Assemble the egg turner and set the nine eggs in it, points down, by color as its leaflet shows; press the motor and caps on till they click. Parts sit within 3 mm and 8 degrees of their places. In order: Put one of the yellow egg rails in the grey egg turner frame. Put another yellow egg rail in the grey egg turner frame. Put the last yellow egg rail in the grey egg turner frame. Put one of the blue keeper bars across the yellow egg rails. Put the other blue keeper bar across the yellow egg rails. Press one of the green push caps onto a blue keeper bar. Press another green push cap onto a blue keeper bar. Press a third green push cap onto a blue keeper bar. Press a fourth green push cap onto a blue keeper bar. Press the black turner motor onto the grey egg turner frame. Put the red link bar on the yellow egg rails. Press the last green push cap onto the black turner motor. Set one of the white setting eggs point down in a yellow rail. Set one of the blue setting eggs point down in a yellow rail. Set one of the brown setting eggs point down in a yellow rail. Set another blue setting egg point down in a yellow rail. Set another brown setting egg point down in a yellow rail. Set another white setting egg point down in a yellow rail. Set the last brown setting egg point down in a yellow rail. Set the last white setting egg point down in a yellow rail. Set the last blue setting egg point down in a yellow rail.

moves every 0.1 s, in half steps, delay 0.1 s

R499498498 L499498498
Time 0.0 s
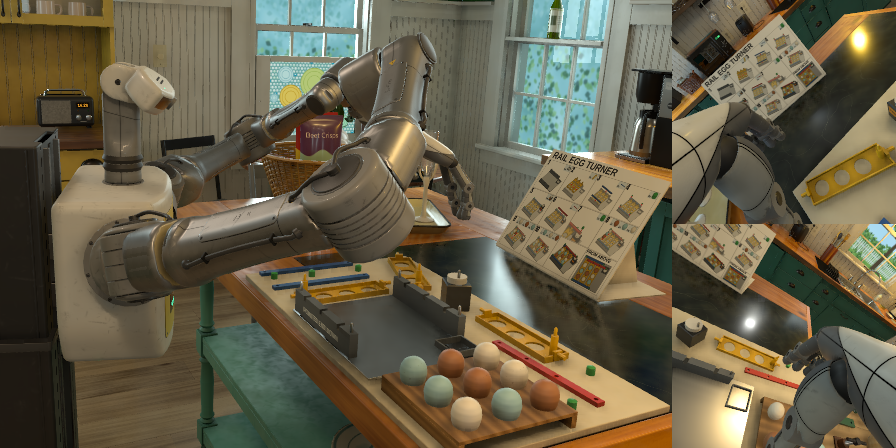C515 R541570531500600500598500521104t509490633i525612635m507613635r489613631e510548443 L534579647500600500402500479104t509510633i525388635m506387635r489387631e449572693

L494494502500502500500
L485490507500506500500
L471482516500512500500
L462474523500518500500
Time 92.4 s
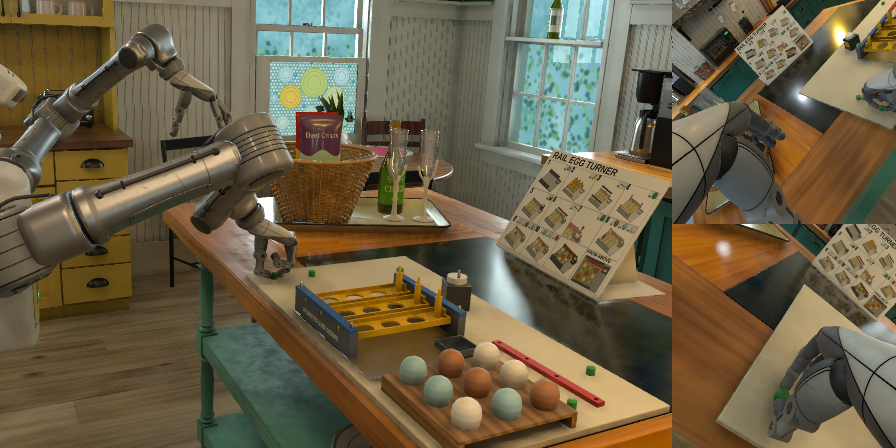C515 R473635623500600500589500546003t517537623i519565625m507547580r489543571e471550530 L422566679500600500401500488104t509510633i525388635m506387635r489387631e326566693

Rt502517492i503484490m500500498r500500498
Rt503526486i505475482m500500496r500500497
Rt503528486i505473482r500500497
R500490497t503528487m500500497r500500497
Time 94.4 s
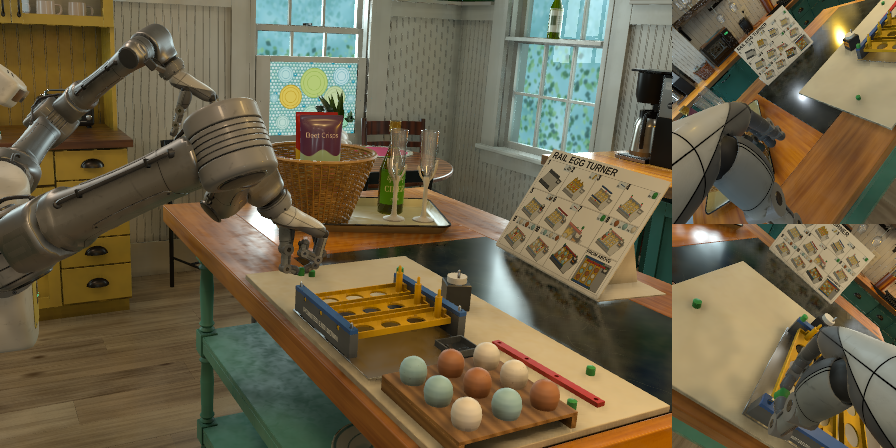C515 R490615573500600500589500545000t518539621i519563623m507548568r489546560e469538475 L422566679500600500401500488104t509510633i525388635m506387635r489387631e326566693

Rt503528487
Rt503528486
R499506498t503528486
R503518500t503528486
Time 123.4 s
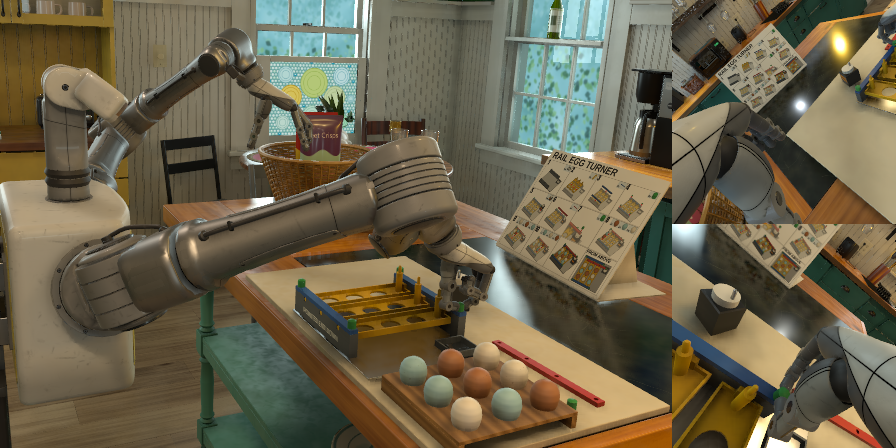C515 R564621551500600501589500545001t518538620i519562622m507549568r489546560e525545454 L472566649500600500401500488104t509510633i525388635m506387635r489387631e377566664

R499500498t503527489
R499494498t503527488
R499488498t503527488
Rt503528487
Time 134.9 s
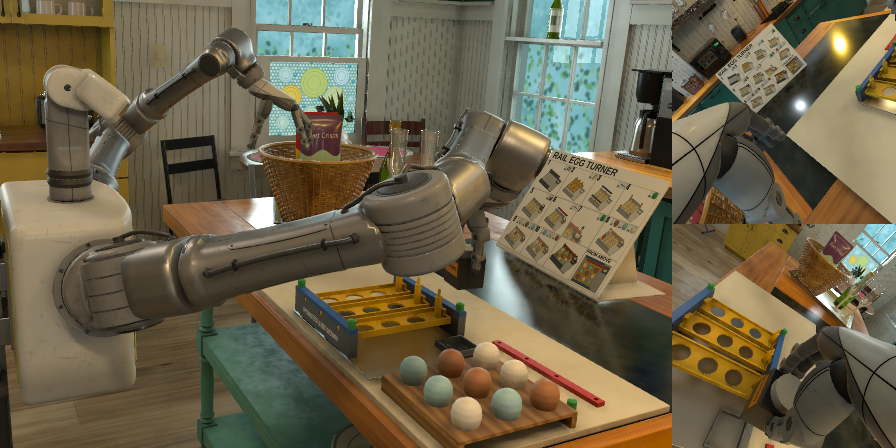C515 R562595541501600500466500594043t514521634i526580635m507580635r489546560e526553445 L472566649500600500401500488104t509510633i525388635m506387635r489387631e376566663

R495558481498482501500t506544484
R497564490498490501500t506544484
R499564496t506544484
R499558498t506544484
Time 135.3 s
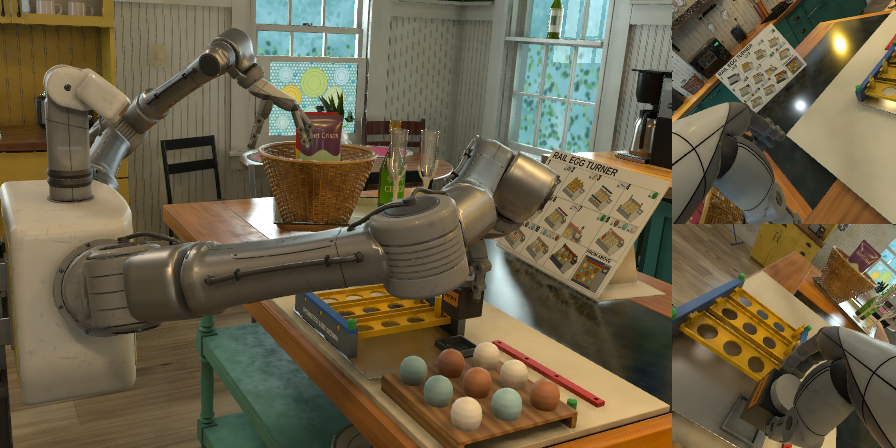C515 R562608537500600500455500589043t514521634i526580635m507580635r489546560e528559444 L472566649500600500401500488104t509510633i525388635m506387635r489387631e376566664

R497548497t506544484e506522501
R497536497t506544484e503510503
R497518497t506544484e503508503
Rt506544484
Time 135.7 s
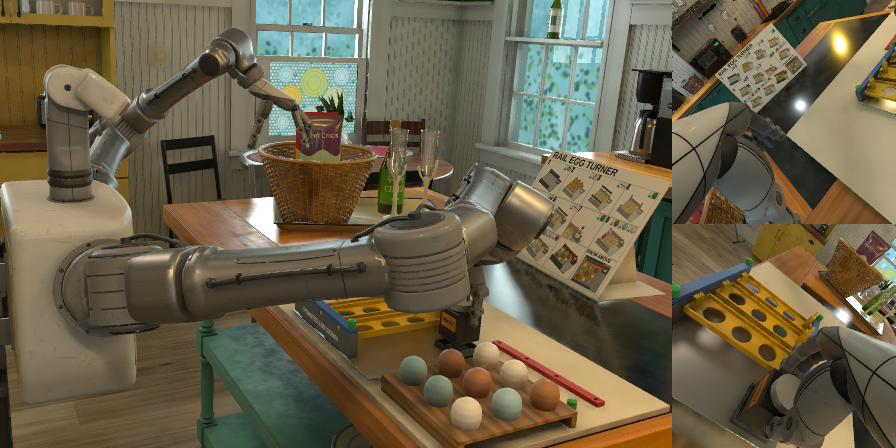C515 R562618537500600500455500589043t514521634i526580635m507580635r489546560e529564443 L472566649500600500401500488104t509510633i525388635m506387635r489387631e376566663

Rt506544484
Rt506544484i497477494
R499498498t506544484
R497506500500504500500t506544484
R497514500500506500500t506544484
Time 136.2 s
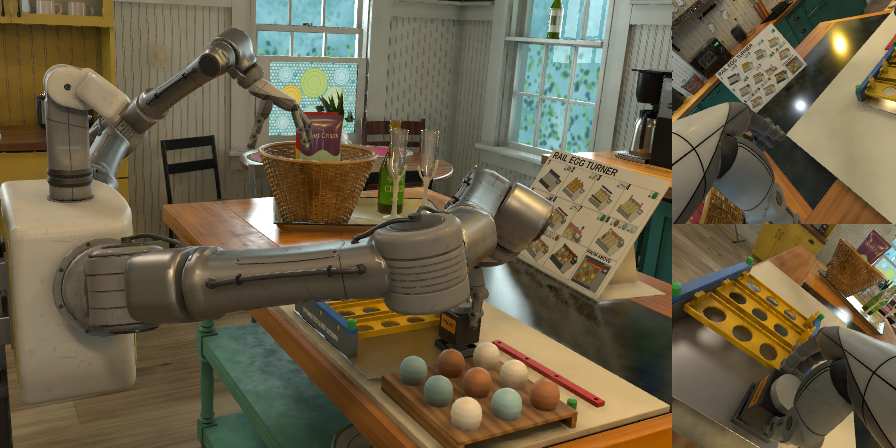C515 R562618537500600500455500589043t514521634i526580635m507580635r489546560e529564443 L472566649500600500401500488104t509510633i525388635m506387635r489387631e376566663

R497516500t506544484
R499514498t506544484
Rt507544484
R499500498502500499500t507544484
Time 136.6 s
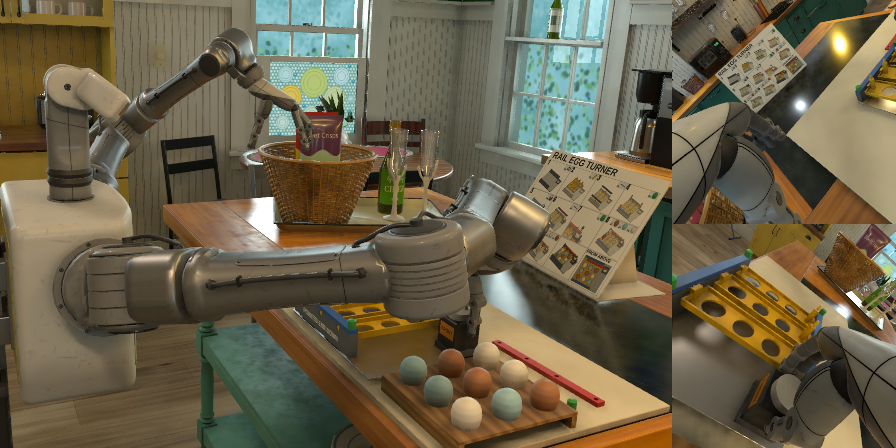C515 R561622538500600499457500590043t514521634i526580635m507580635r489546560e529566443 L472566649500600500401500488104t509510633i525388635m506387635r489387631e376566663

Rt507544484
R497498497t507544484
R497500497t507544484
R499508498t507544484
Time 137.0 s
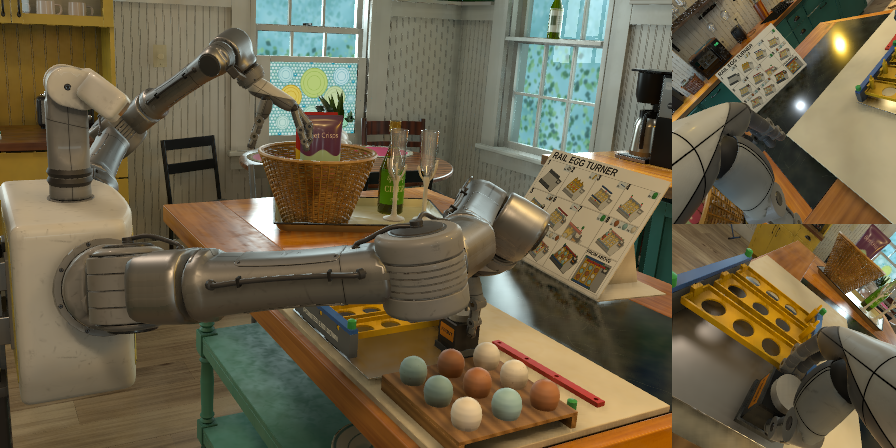C515 R561622538501600500457500590043t514521634i526580635m507580635r489546560e529566442 L472566649500600500401500488104t509510633i525388635m506387635r489387631e376566663

R499516498t507544484
R499518498t507544484
R499526498t507544484
R499526498t505544484
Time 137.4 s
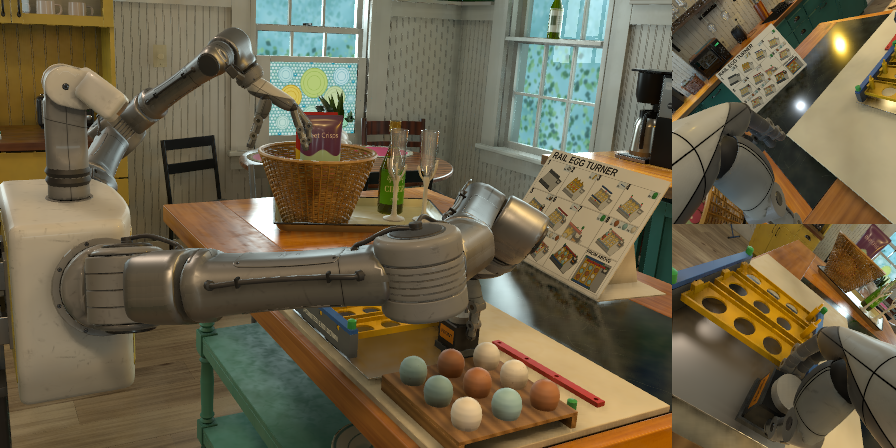C515 R561623538501600501457500590043t514520634i526580635m507580635r489546560e530567442 L472566649500600500401500488104t509510633i525388635m506387635r489387631e376566664

R500522497498500501500t505544484
R500514497t505544484
R500506497t505544484
R500498497t505544484e499494506
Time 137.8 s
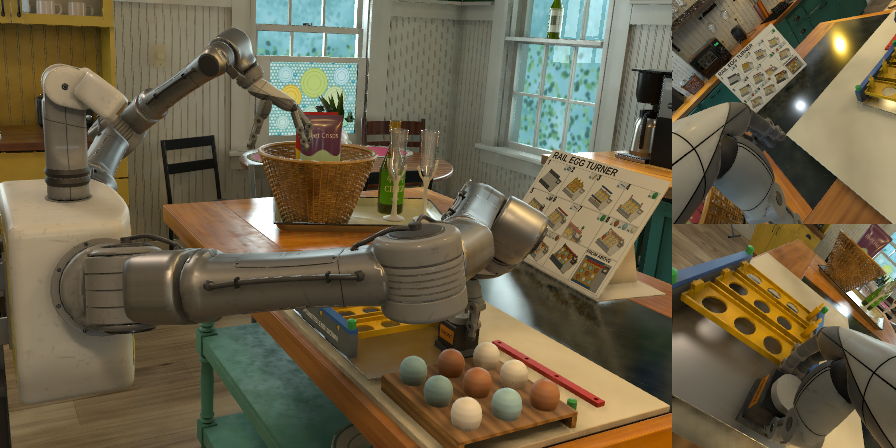C515 R561623538501600500457500590043t514520634i526579635m507580634r489546560e530567442 L472566649500600500401500488104t509510633i525388635m506387635r489387631e376566664

R499490498t505544484
R499490498t505544484
Rt505544484
Rt505544484
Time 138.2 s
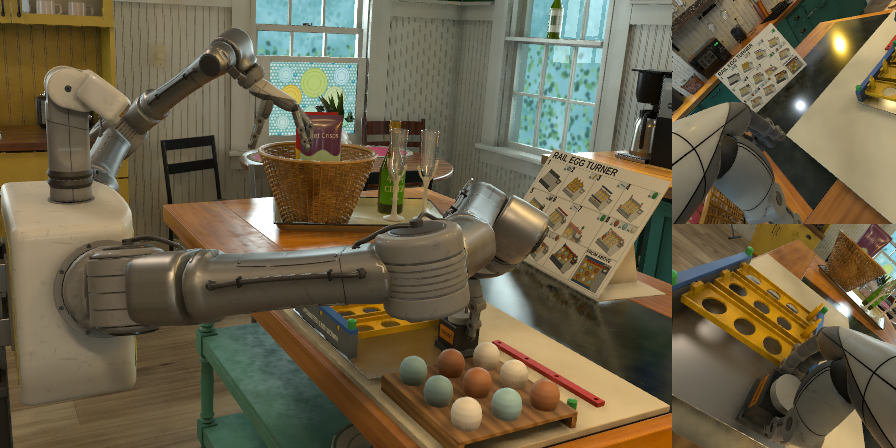C515 R561623538500600500457500590043t514520634i526580635m507580635r489546560e529566443 L472566649500600500401500488104t509510633i525388635m506387635r489387631e377566664

R499490498t505544484
Rt505544484
R499494498t505544484
R499496498t503534490i498483496m499483495
Rt501512498i499494499m500494499
Rt500499500i500501500m500501500
hold
R499498498i500501500
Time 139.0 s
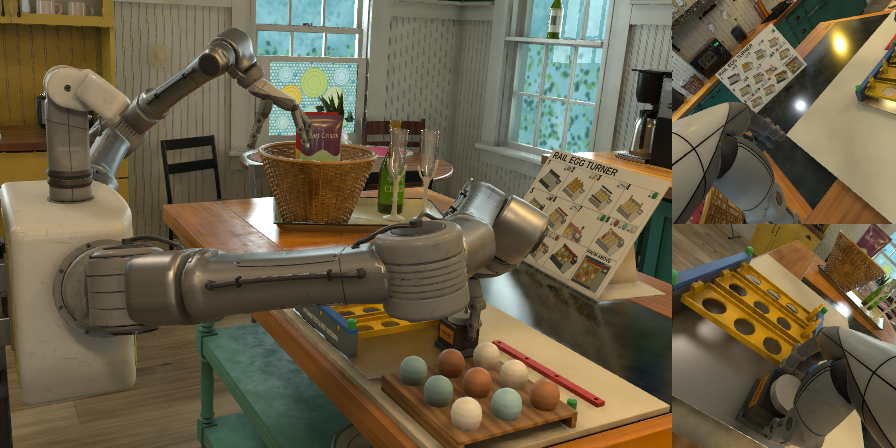C515 R561623538500600500457500590046t513519634i526581635m508581635r489546560e529566442 L472566649500600500401500488104t509510633i525388635m506387635r489387631e376566663

Rt500500499m500500499
Rt500498500i500503500m500502500
Rt499494500i500507500m500507500r500499503
Rt499492500i500509500m500510500r500498506
Rt499495500i500506500m499507500r500497507
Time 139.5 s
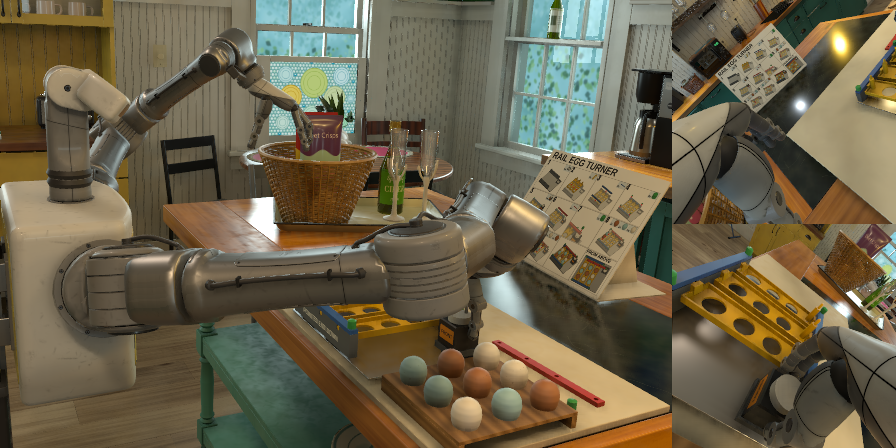C515 R561623538501600500457500590053t513515634i526585636m508585635r489546561e529566442 L472566649500600500401500488104t509510633i525388635m506387635r489387631e376566663

Rt500499500i500501500m499502500r500499506
Rm500498500r500500505
Rm500498500
Rt500501500r500500502
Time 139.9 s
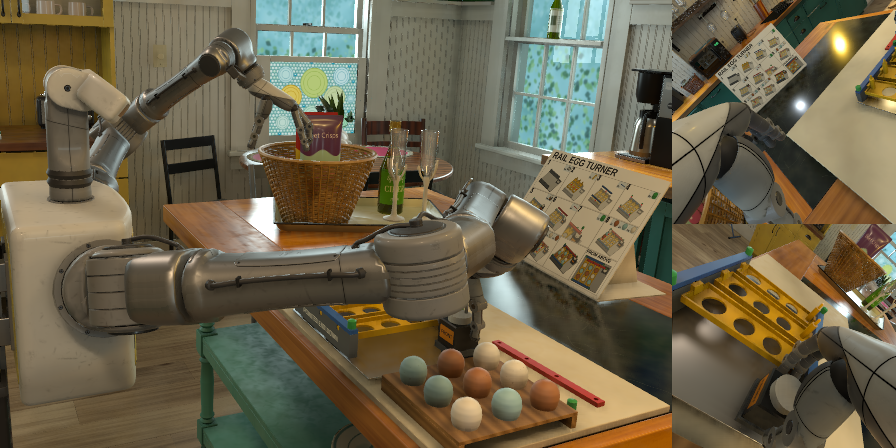C515 R561623538501600500457500590063t512511634i526590636m507591635r489544569e529566442 L472566649500600500401500488104t509510633i525388635m506387635r489387631e376566663

hold
hold
R499484498
R499468498
R497448497
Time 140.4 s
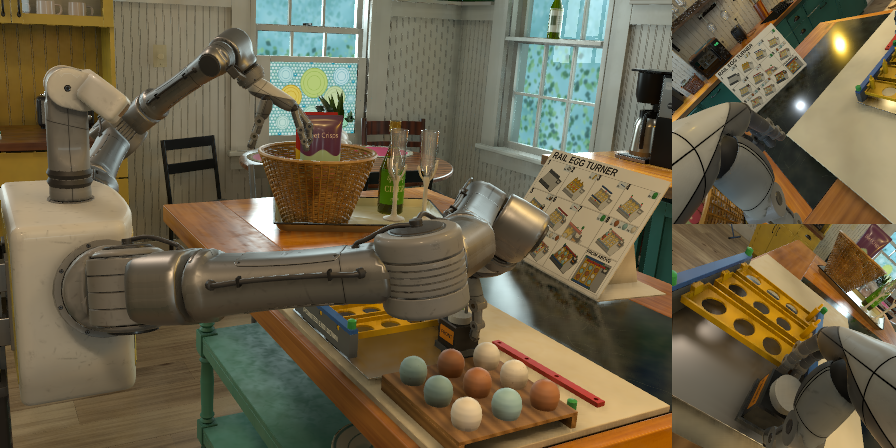C515 R561622538500600500457500590062t512512634i526590636m507590635r489544571e529565442 L472566649500600500401500488104t509510633i525388635m506387635r489387631e376566663

R499434498
R499430498e495472509
R499434498e496470514
R499448498
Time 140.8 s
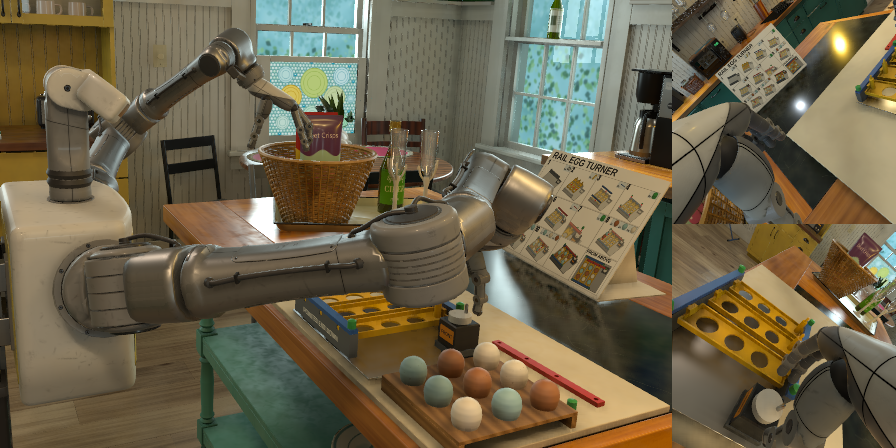C515 R561609538501600500457500590062t512512634i526590636m507590635r489544571e528560443 L472566649500600500401500488104t509510633i525388635m506387635r489387631e376566663

R499464498
R499482498
hold
hold
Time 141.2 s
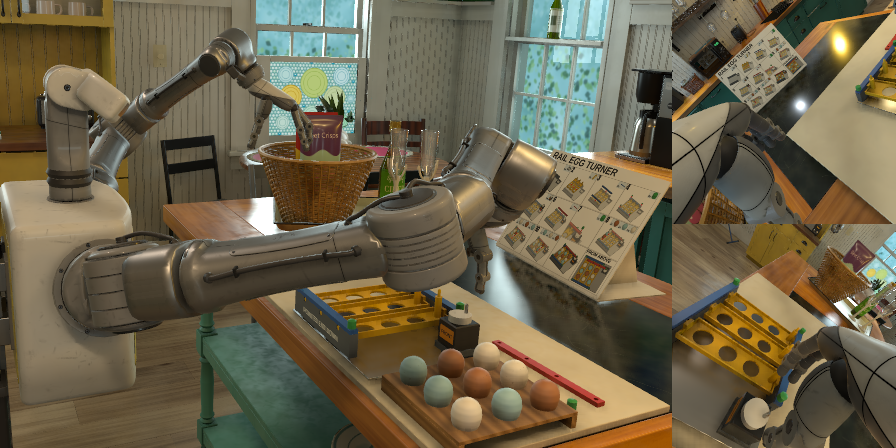C515 R561601538501600500457500590062t512512634i526590636m507590635r489544571e527557444 L472566649500600500401500488104t509510633i525388635m506387635r489387631e376566664

hold
Rt500498501i499504501m500495499
Rt499491501i496511501m499481489
Rt498484500i494517500m499462467
Rt497482498i493516498m500467457
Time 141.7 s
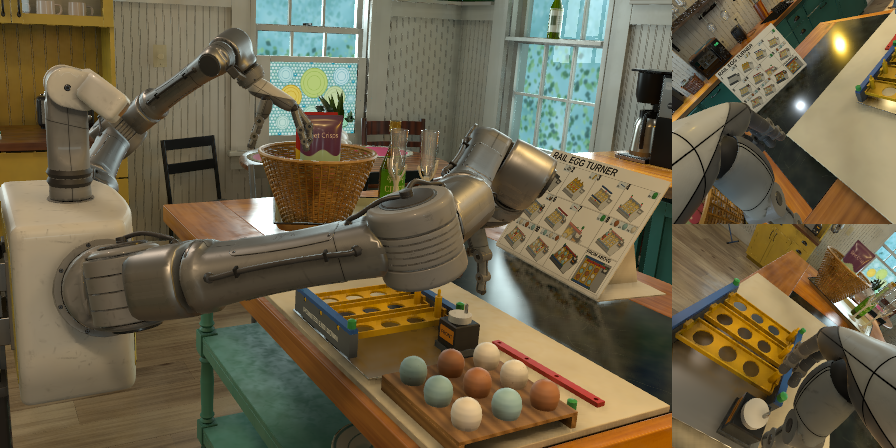C515 R561601538501600500457500590064t511506635i523598637m506575628r489544571e527557444 L472566649500600500401500488104t509510633i525388635m506387635r489387631e376566664

Rt498487498i494511498m501481460
Rm501494478
Rm500499491
Rm500499497
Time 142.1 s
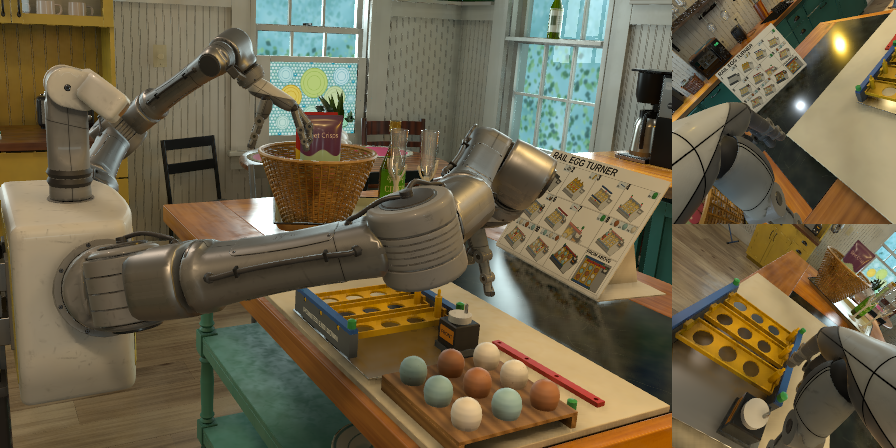C515 R561601538501600500457500590073t509490633i517612634m506547582r489544571e527557444 L472566649500600500401500488104t509510633i525388635m506387635r489387631e376566663

hold
Rt501503501i500496501
R502500496500506500500t501507501i500492501
R508504494500512500500t502510501i500489501
R517510489500522500500t502511500i500489500
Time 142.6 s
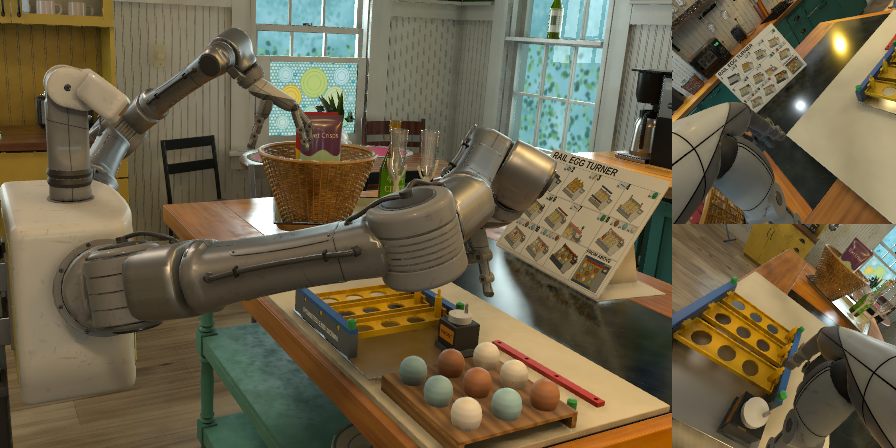C515 R562602537500600500460500592065t509495634i516606635m506547580r489544571e527557444 L472566649500600500401500488104t509510633i525388635m506387635r489387631e376566663

R524516485500532500500t502510500i500490499
R530518483500540500500t502510497i500490495
R534520482499546498500t502510494i499490492e492492481
R536522481499548498500t503510491i500490490e492492481
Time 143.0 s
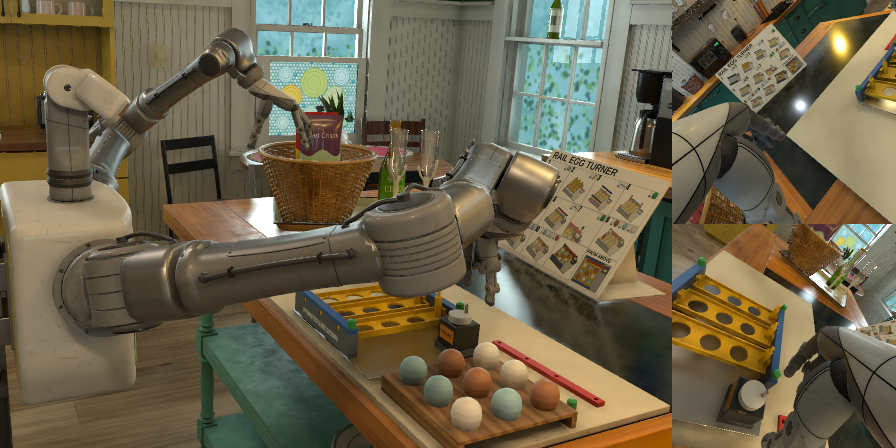C515 R568606535500600499484501599044t512509633i517591632m506547580r489544571e526557439 L472566649500600500401500488104t509510633i525388635m506387635r489387631e376566663

R537522482500548500500t502510491i500490493e493492485
R539524481500548500500t502510494i501490496
R538524479499548498500t502508497i501491499
R536522481499548498500t501506499i501495500
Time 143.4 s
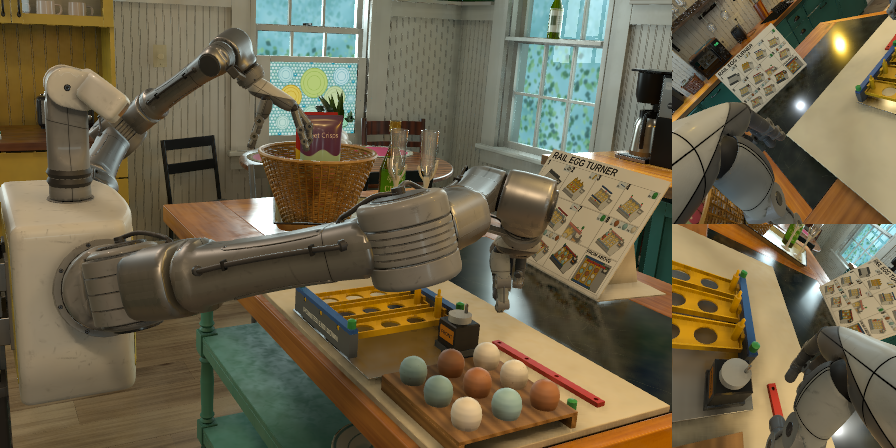C515 R576611531498600498520502598024t515522623i517577623m506547580r489544571e524555435 L472566649500600500401500488104t509510633i525388635m506387635r489387631e376566664

R536522481499548498500i500497500
R537522482499550498500t500503500
R537524482499550498500t499494501i500498500
R537524482499548498500t500505499i502490497m500500498r500500499e503496513
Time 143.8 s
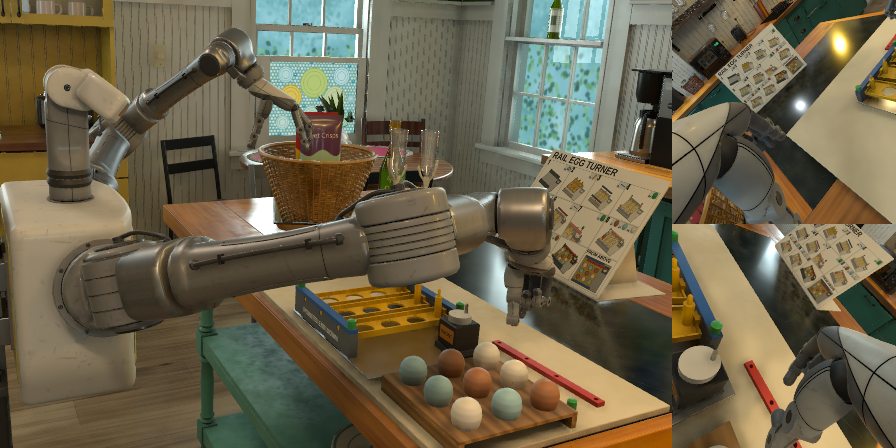C515 R585616527497600497554504584018t516526622i517574623m506547580r489544571e523554434 L472566649500600500401500488104t509510633i525388635m506387635r489387631e376566664

R537524482499548498500t500502500i500499500m500501500r500500501e504494517
R534520482499546498500t501507499i501496499r500500499e507502518
R530518483499540498500t500501500i499505501r500500501
R524514488499530498500i499503501m500500501
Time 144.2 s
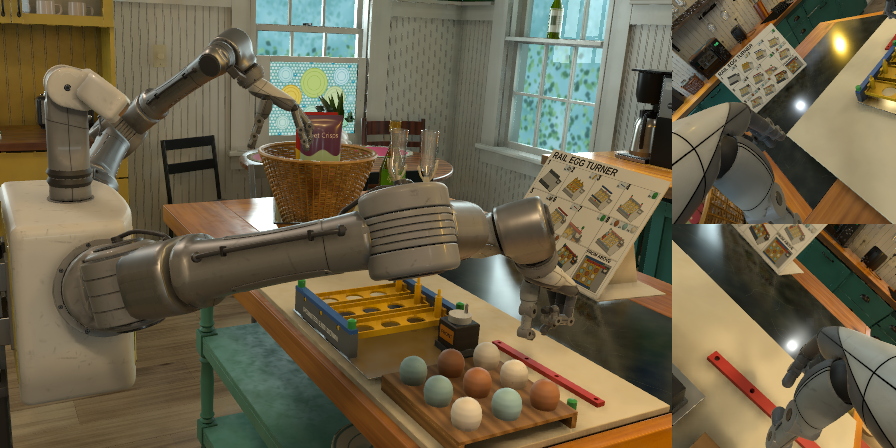C515 R593621523496600498579505561013t516529622i518569623m506547580r489544571e524553436 L472566649500600500401500488104t509510633i525388635m506387635r489387631e376566663

R516508492499522498500
R508504494499512498500
hold
hold
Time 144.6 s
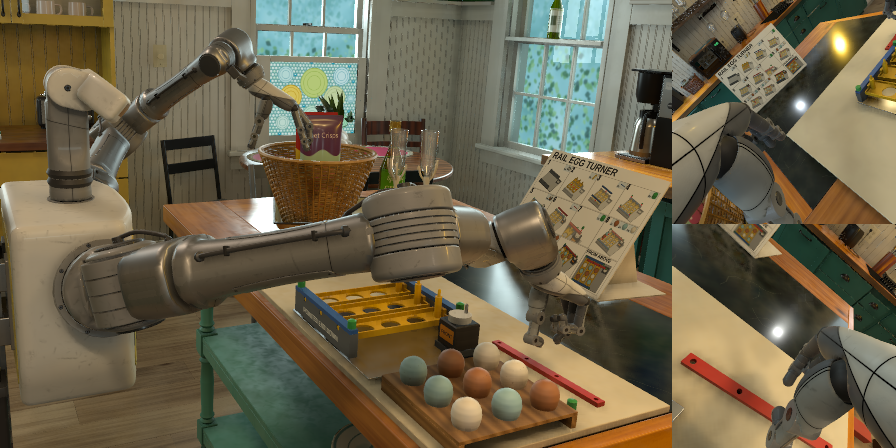C515 R596623522496600498587505549015t516529622i517573624m507547580r489544572e525555438 L472566649500600500401500488104t509510633i525388635m506387635r489387631e376566664

R499516498
R497536497500502500500
R497552497
R496556498
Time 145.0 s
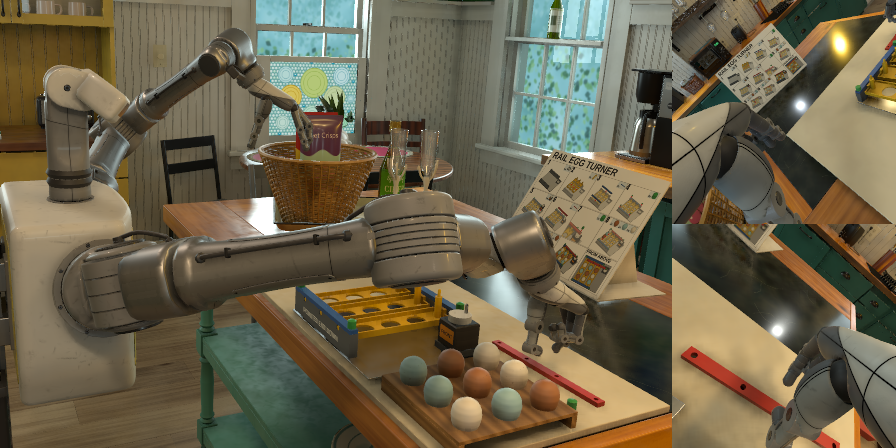C515 R596628522496600498587505548015t516529622i517573624m507547580r489544572e526556438 L472566649500600500401500488104t509510633i525388635m506387635r489387631e376566663

R496550498502500499500
R499532498e506514508
R497518497
Rt500503500i500498501
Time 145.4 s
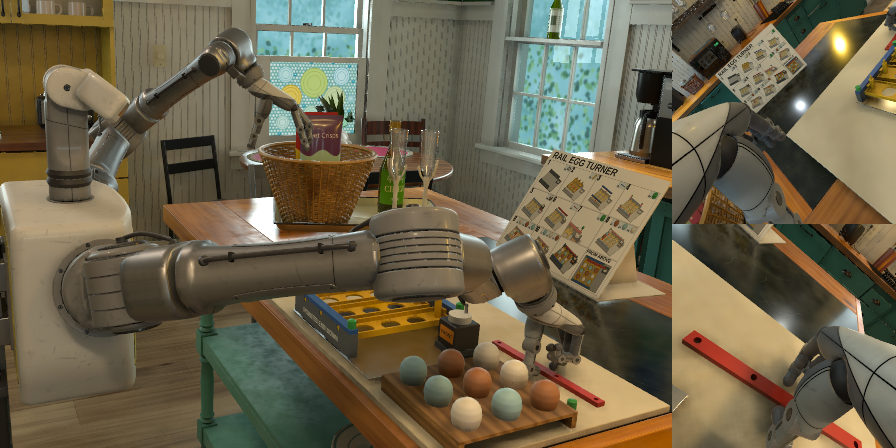C515 R596636522497600499587503548014t516529622i518572622m507547580r489544572e527561438 L472566649500600500401500488104t509510633i525388635m506387635r489387631e376566663

Rt501504500i500498502
Rt501504500
Rt501504500i500498502
R495514497t501504501i500498502
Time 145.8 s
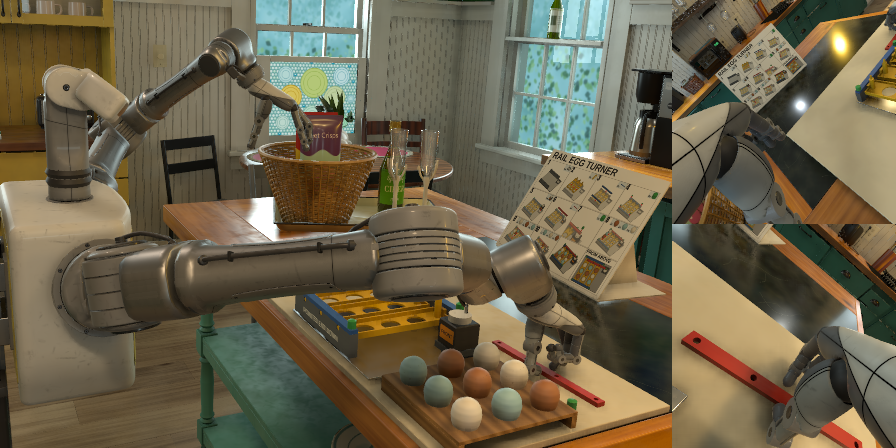C515 R596636522497600499588503548010t517532622i518571622m507547580r489544572e527561438 L472566649500600500401500488104t509510633i525388635m506387635r489387631e376566664

Rt501504501
Rt501504501i500498502
Rt501505500i500497501
Rt501505500
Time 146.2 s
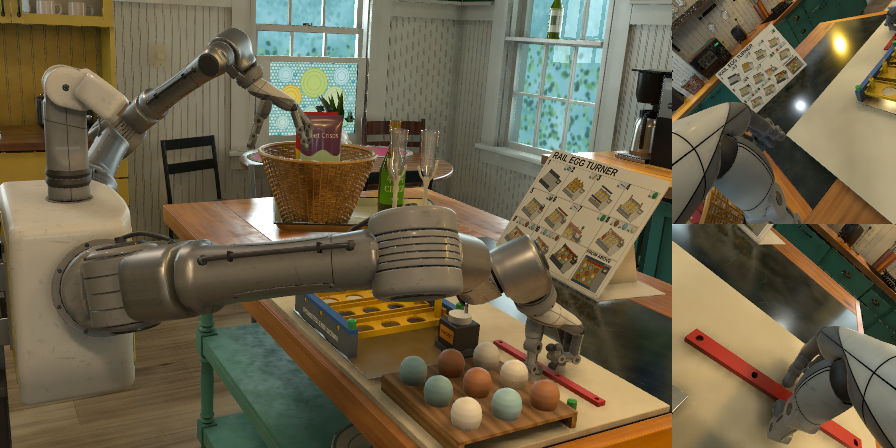C515 R596636522497600499587503548006t517536622i518570622m507547580r489544572e527561438 L472566649500600500401500488104t509510633i525388635m506387635r489387631e376566664

Rt501505500
Rt500499500i500500501
Rt500509497i501492498m500500498r500500498
Rt502519491i503482492m500500496r500500497
Rt503527486i505475487r500500497
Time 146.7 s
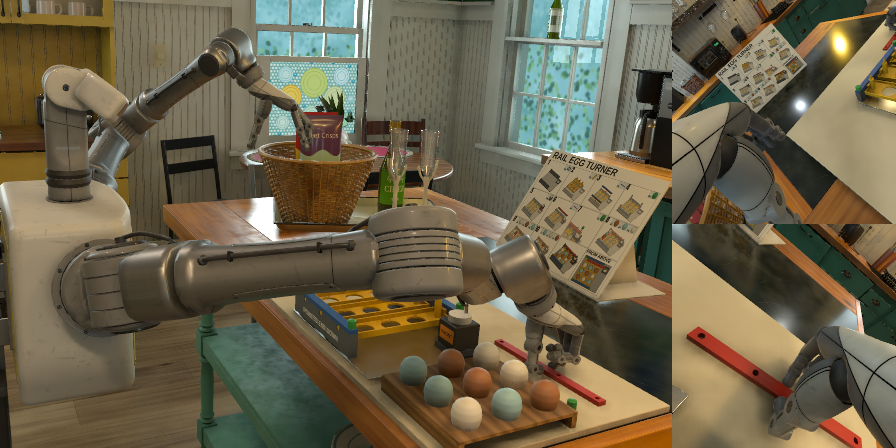C515 R596636522497600499587503548002t518539622i518569621m507547580r489544571e527561438 L472566649500600500401500488104t509510633i525388635m506387635r489387631e377566664

R496508495t503526487i505476488m500500497r500500497
R496500495t503526488m500500497r500500497
R497486497t503526488m500500497r500500497
R497468497t503526487m500500497r500500497
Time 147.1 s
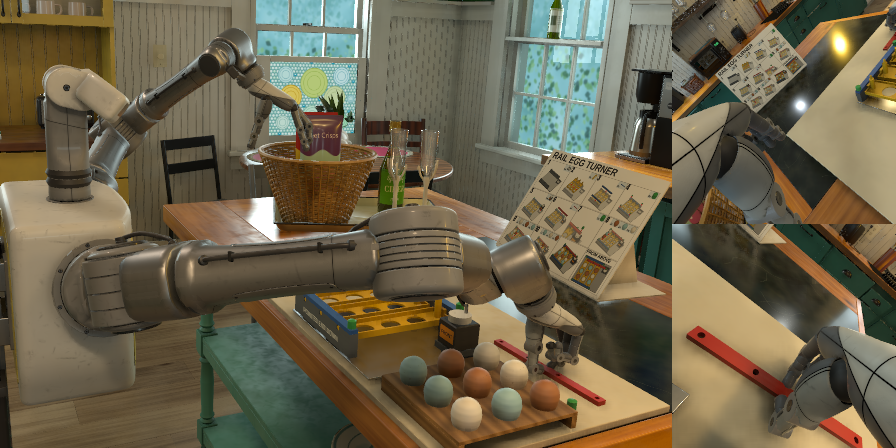C515 R596636522497600499587504548000t518541621i518568621m507547575r489544567e527561438 L472566649500600500401500488104t509510633i525388635m506387635r489387631e376566664

R496442498t503526486m500500497r500501497
R496420498t503526486m500500497r500501497
R486412509t503526486m500500497r500501497
R471416524t503526486m500501497e490456516
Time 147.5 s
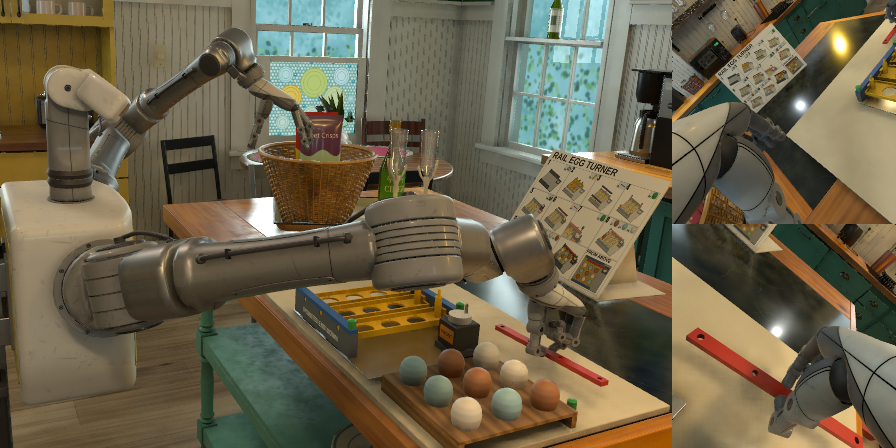C515 R595626522496600498587504548000t518541622i518567622m507547571r489545563e525556437 L472566649500600500401500488104t509510633i525388635m506387635r489387631e376566663

R452434542t503526486r500501498
R436458558497502500500t503526486
R425478567t503526486m500501499r499501499
R422486569500502500500t503526486
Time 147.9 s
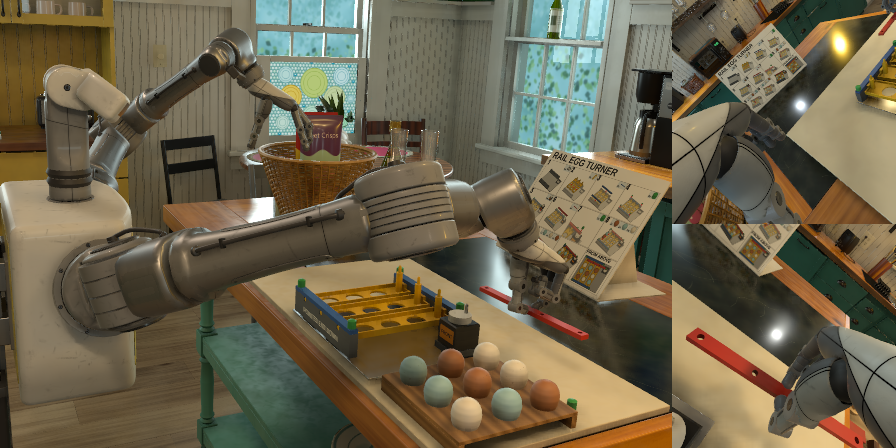C515 R586612531497600498588504548001t518541622i518567622m507548568r489546561e523548440 L472566649500600500401500488104t509510633i525388635m506387635r489387631e376566664

R422486566501502502500t503526486r500501500e503482544
R422488566t503526486e501478551
R421488568500502500500t503526486e502480556
R422488566t503526486e500482557
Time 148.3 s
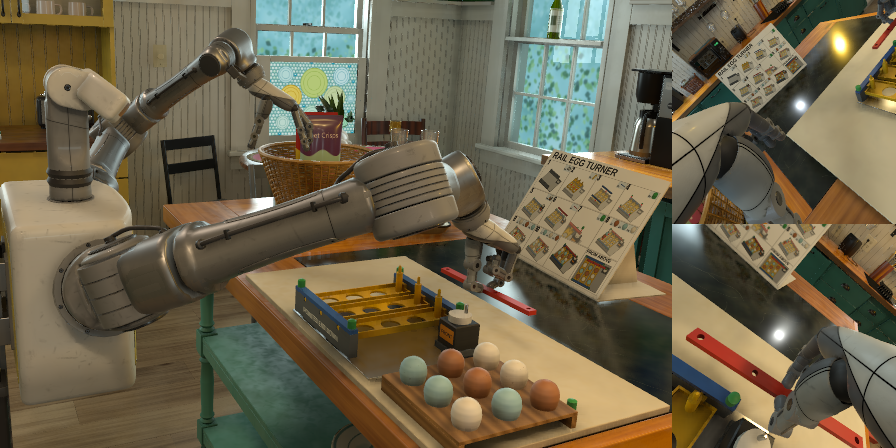C515 R570609546496600498588504547001t518541622i518567622m507549567r489547560e523544449 L472566649500600500401500488104t509510633i525388635m506387635r489387631e376566664

R427488563t503526486
R435492556500502503500t503526486
R451500541t503526486
R474516519t503526486
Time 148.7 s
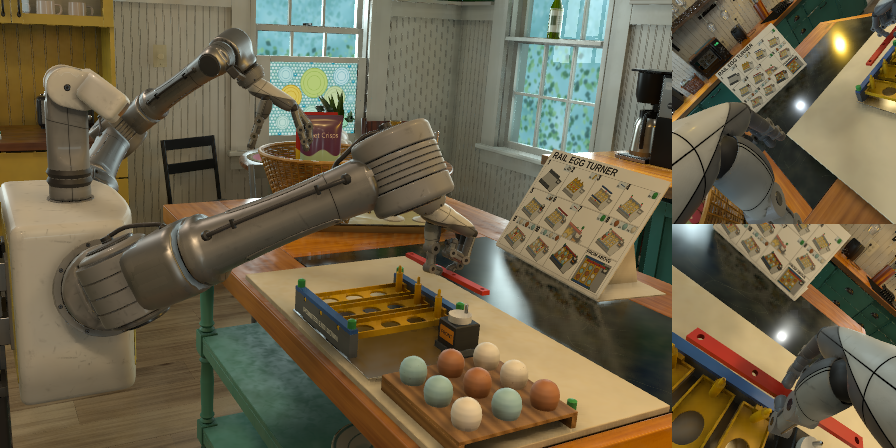C515 R554607560496600498589504545001t518541622i518567622m507549567r489547560e523540461 L472566649500600500401500488104t509510633i525388635m506387635r489387631e376566664

R491520505t503526486
Rt503526486
Rt503526486
Rt503526486
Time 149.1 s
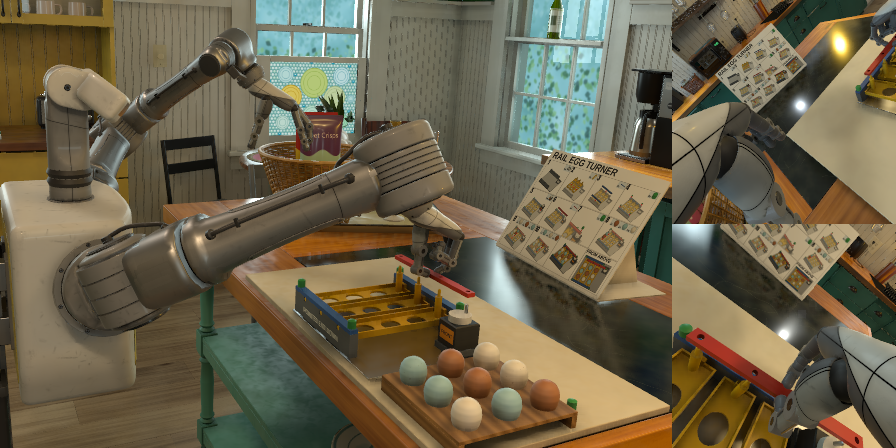C515 R551610563496600498589505545001t518541622i518567622m507549567r489547560e524541464 L472566649500600500401500488104t509510633i525388635m506387635r489387631e376566664

Rt503526486
R499502496502500499500t503526486
R499510493504498499500t503526486
R499516493506498501500t503526486
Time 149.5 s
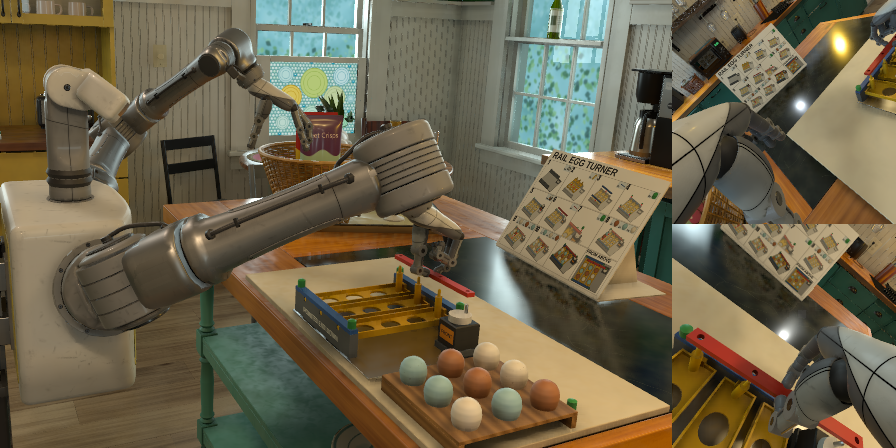C515 R551610563496600498589504545001t518541622i518567622m507549567r489547560e524541464 L472566649500600500401500488104t509510633i525388635m506387635r489387631e376566664

R498516494t503526486
R497514497t503526486
R499512498t503526486e501502507
R500508497t503526486e501500507
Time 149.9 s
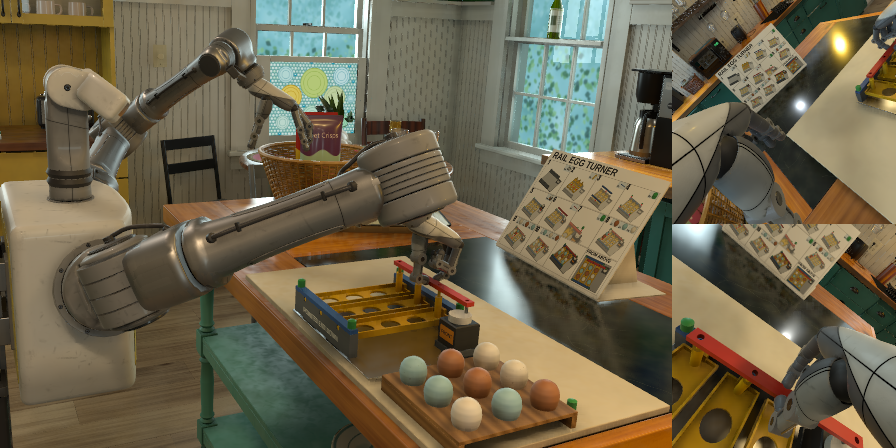C515 R551614563496600500589504546001t518541622i518567622m507549567r489547560e525544462 L472566649500600500401500488104t509510633i525388635m506387635r489387631e376566664

Rt503526486
Rt503526486
Rt503526486
Rt503526486
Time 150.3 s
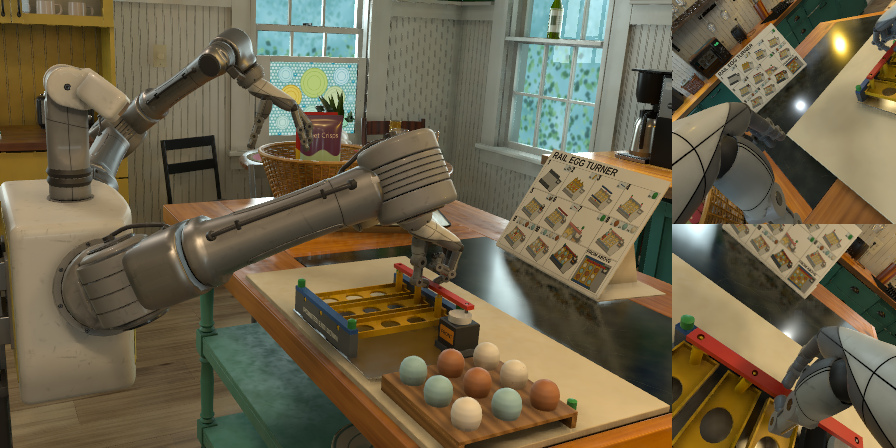C515 R551615563496600500589504546001t518541622i518567622m507549567r489547560e525544462 L472566649500600500401500488104t509510633i525388635m506387635r489387631e376566664

R499502498t503526486
R497510497t503526486
R497512497t501514494i502487494
Rt500499500i500499500
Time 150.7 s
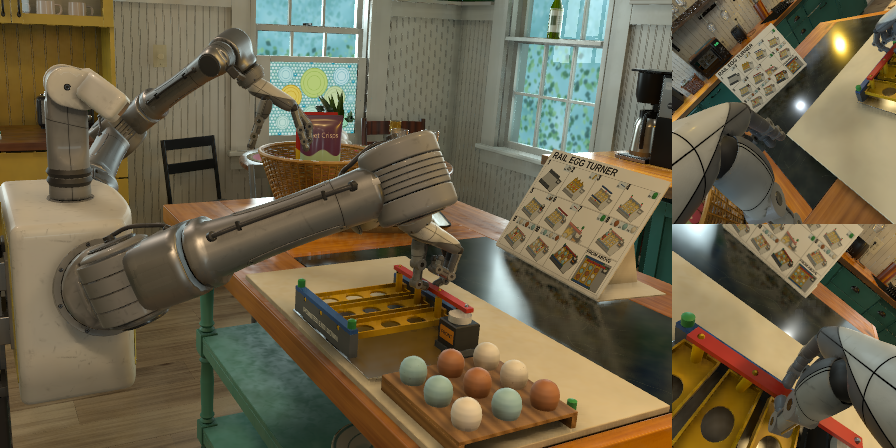C515 R551617563496600500589504546001t518541622i518567622m507549567r489547560e525544462 L472566649500600500401500488104t509510633i525388635m506387635r489387631e376566663

Ri500501500
Rt500499500
Ri500501500
Rt500499500i500501500
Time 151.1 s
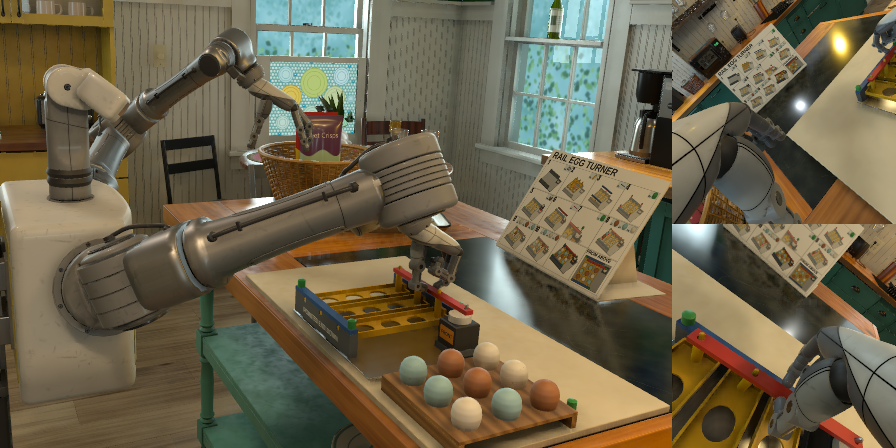C515 R551617563496600500589504546004t518539622i518569622m507549567r489547560e526545462 L472566649500600500401500488104t509510633i525388635m506387635r489387631e376566663

R500498497t499495500i499505500m500500501
Rt498490499i499506500m500499505r500498505
Rt499492500m500499506
Ri500501501m500500506r500499506
Ri500498501m500500506r500499506
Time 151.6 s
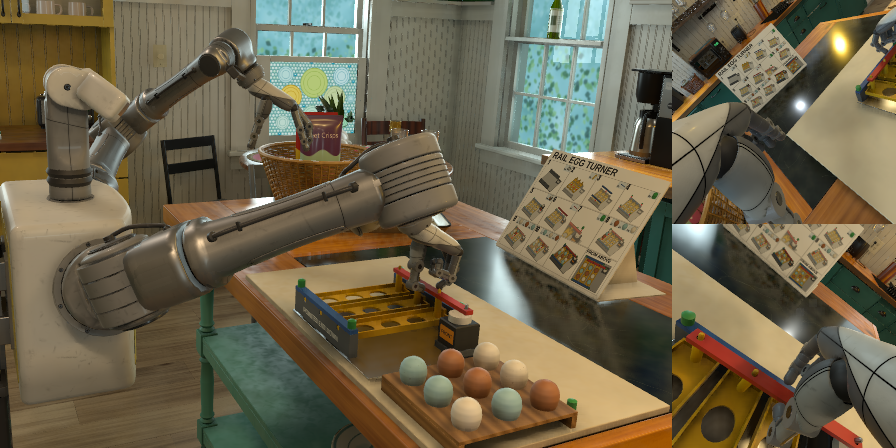C515 R551617563496600500589504546015t516531622i517575622m507548572r489545564e526545462 L472566649500600500401500488104t509510633i525388635m506387635r489387631e376566663

Rm500499506r500499505
Ri500497500r500499504
Rm500499503
hold
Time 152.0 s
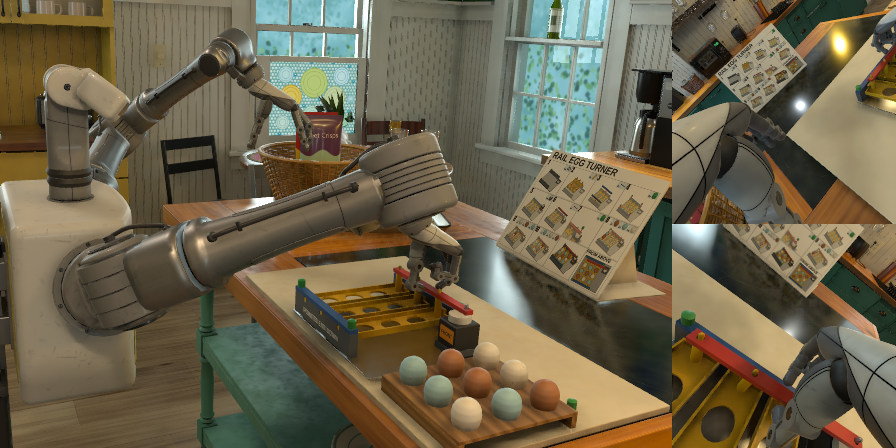C515 R551617563496600500589504546014t516529622i518573623m507547579r489544571e526545462 L472566649500600500401500488104t509510633i525388635m506387635r489387631e376566663

R497490497m500500501
R499472498
R504452492500498500500
R509434482500492500500
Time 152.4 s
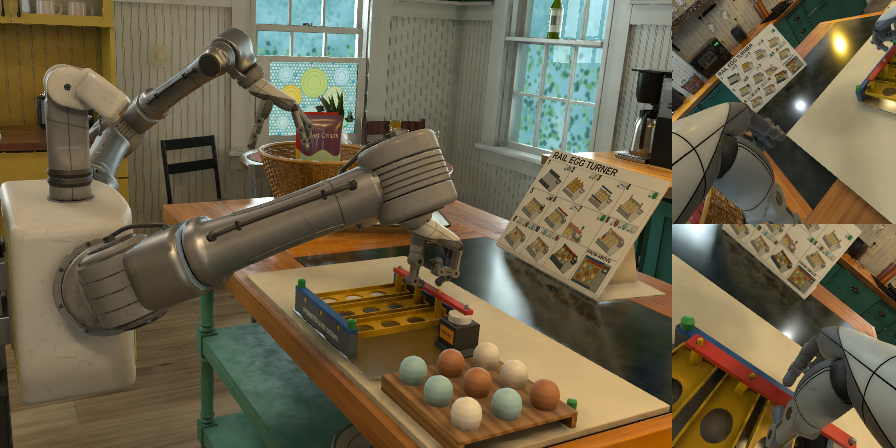C515 R551613563496600500589504546013t516529622i518572623m507547580r489544571e525544462 L472566649500600500401500488104t509510633i525388635m506387635r489387631e376566663

R520440465500484500500
R535468445500472500500
R545496435502466499500e496516429
R549514431502464499500e495522431
